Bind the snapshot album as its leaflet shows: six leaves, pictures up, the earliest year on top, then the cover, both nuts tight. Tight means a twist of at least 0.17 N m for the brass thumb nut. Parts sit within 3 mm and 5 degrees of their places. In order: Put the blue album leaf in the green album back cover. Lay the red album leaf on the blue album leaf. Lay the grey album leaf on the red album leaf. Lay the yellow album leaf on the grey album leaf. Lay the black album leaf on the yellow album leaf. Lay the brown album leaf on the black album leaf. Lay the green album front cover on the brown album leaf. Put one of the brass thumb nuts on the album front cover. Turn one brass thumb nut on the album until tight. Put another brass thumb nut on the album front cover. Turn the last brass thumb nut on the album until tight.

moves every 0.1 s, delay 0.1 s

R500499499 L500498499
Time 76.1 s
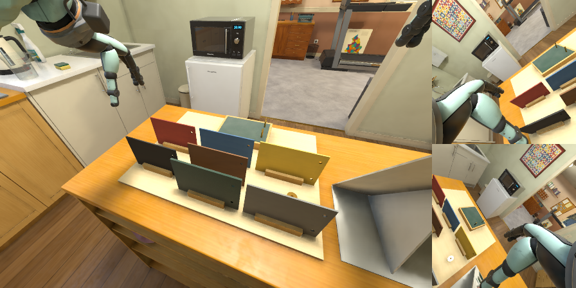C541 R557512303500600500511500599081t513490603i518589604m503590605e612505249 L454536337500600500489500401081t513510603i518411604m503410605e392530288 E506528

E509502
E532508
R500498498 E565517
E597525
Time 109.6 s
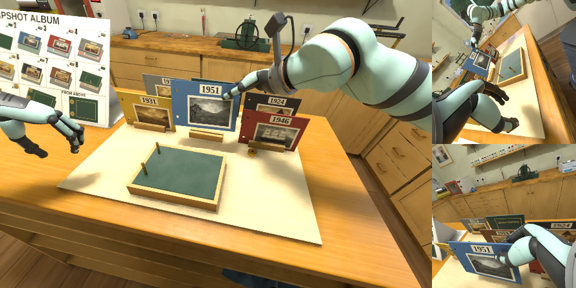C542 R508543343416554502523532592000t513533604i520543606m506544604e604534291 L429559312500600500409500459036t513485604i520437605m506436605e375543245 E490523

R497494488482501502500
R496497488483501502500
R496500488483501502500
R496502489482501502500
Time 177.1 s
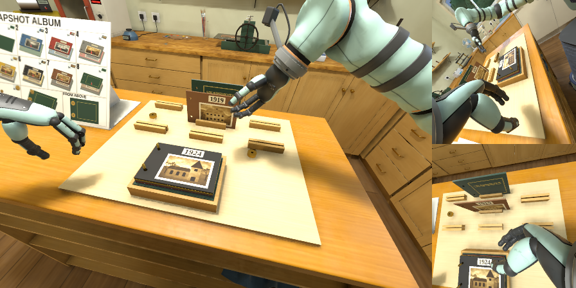C541 R512546338417548473530581551028t512519604i520559605m505560605e597534295 L429560312500600500409500459036t513485604i520437605m506436605e375543245 E490523

R503488517519498499500
R503490517519498499500
R503492517518498500500
R504494517518498500500
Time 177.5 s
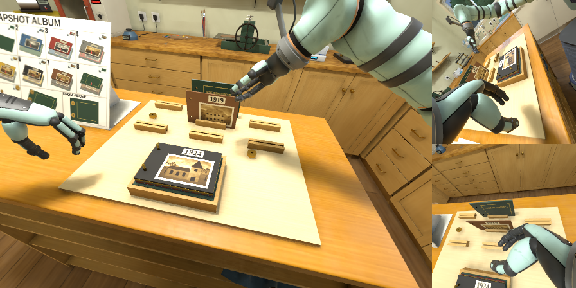C541 R513542346419556485529562573028t512519604i520559605m505560605e598532295 L429560312500600500409500459036t513485604i520437605m506436605e375543245 E490523

R504496518519498499500
R504497518519498499500
R505498518518498500500
R504498518519498500500
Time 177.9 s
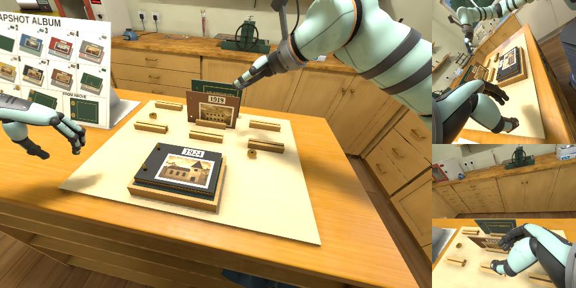C541 R515540356420559500526536590028t512519604i520559605m505560605e600535294 L429560312500600500409500459036t513485604i520437605m506436605e375543245 E490523

R504500517519498499500
R503506516518498499500
R501512515518498500500
R498517511515498500500
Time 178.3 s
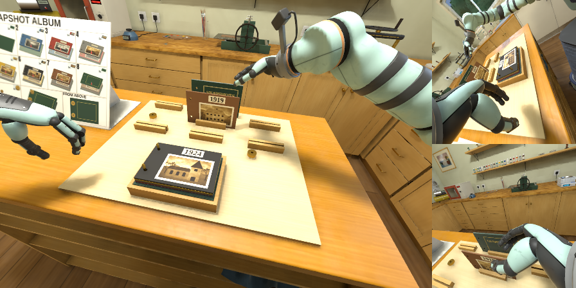C541 R516544365420559513523509597028t512519604i520559605m505560605e603541293 L429560312500600500409500459036t513485604i520437605m506436605e375543245 E490523

R497520506511499500500
R498513502506500500500
R500503500502500500500
hold
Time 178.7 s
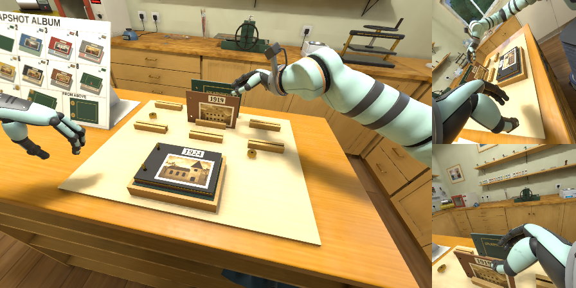C541 R515549367420557519522498598028t512519604i520559605m505560605e603545293 L429560312500600500409500459036t513485604i520437605m506436605e375543245 E490523

hold
R499506499t500504500i500495500m500496500
R497513499
R496516500i500495500m500496500
R495516500t500503500i500495500m500496500
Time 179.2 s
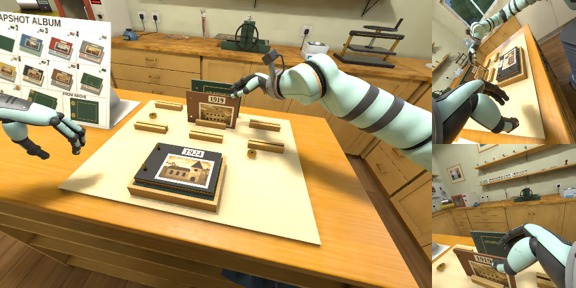C541 R514553367420557519521498598021t513522604i520555605m505556605e603548293 L429560312500600500409500459036t513485604i520437605m506436605e375543245 E490523

R496516499t500503500i500495500m500496500
R497514499t500503500i500495500m500496500
R498508499t500503500i500495500m500496500
Rt500503500i500495500m500496500
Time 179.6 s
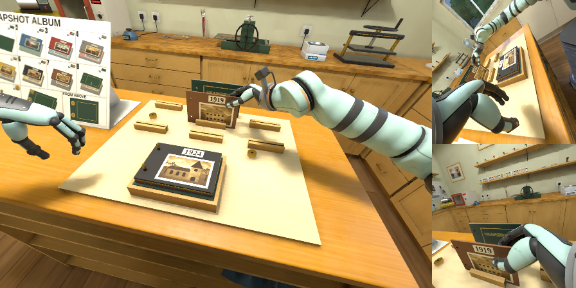C541 R513560367420557519522498598014t513525604i520550605m505552605e603551294 L429560312500600500409500459036t513485604i520437605m506436605e375543245 E490523

Rt500504500i500494500m500496500
Rt500504500i500494499m500496500
Rt500504500i500496499m500496500
Rt500504500i500498500m500495500
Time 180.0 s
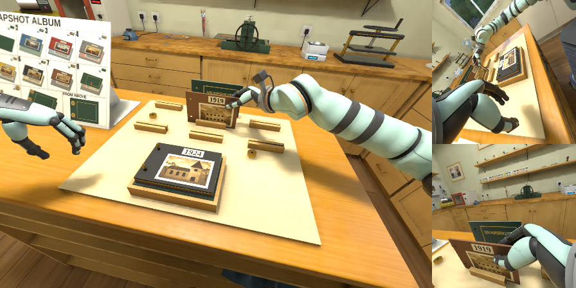C541 R512561367420557519522498598004t513529604i520543605m505547605e603551294 L429560312500600500409500459036t513485604i520437605m506436605e375543245 E490523

Rt500499500i499500500m500495500
Rt501510497i498494498m500496498
Rt502522490i496488494m499492494
Rt504531484i496487493m499489492
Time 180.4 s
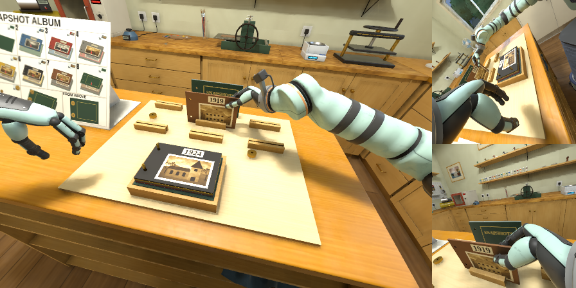C541 R512561367420557519522498598000t513530604i520542605m505543605e603551294 L429560312500600500409500459036t513485604i520437605m506436605e375543245 E490523

hold
R501497499t504530484i496485492m500488493
R501488499i495485493m500488493
R501479499
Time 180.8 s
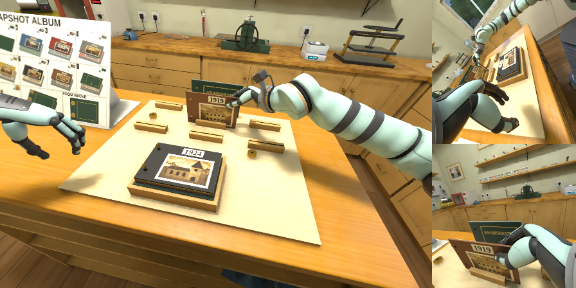C541 R512560367420557519522498598000t513532604i520542605m504543604e602550294 L429560312500600500409500459036t513485604i520437605m506436605e375543245 E490523

R500475498
R500476498t504529485i496484492
R500485499
hold
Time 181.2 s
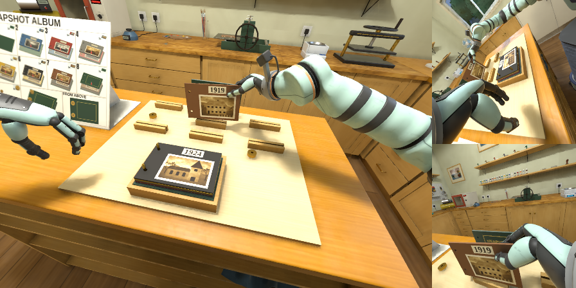C541 R513551367420557519522498598000t512533604i520542606m504543604e602546295 L429560312500600500409500459036t513485604i520437605m506436605e375543245 E490523

hold
hold
R500493494494501502500
R499487489487502503500
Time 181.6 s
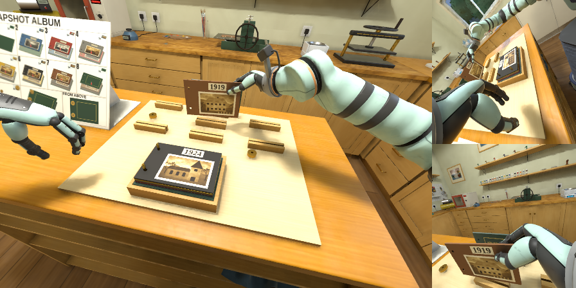C541 R512550367420557519522498598000t512532604i520542605m504543604e601546294 L429560312500600500409500459036t513485604i520437605m506436605e375543245 E490523

R498485487484501504500
R497486487483501504500
R497487486483501503500
R497489485483501503500
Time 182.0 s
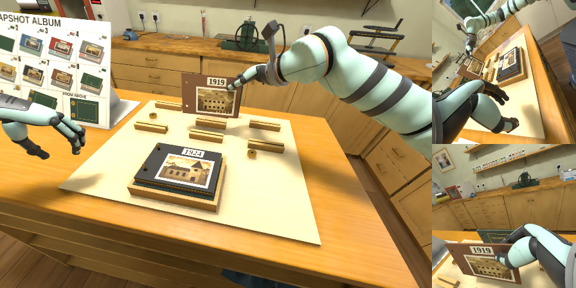C541 R511545362417556506523525594000t512533604i520542605m504543604e599540295 L429560312500600500409500459036t513485604i520437605m506436605e375543245 E490523

R496491483482501503500
R496494481483501502500
R495497479483502502500
R494500477482502501500
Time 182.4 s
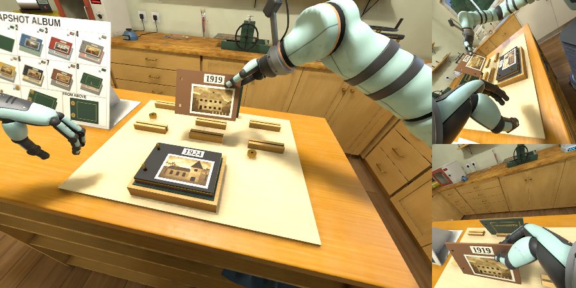C541 R509542355415553495524547585000t512532604i520542605m504543604e597537296 L429560312500600500409500459036t513485604i520437605m506436605e375543245 E490523

R493502476483501501500
R493504475483501501500
R493505475483501501500
R493505474483500501500
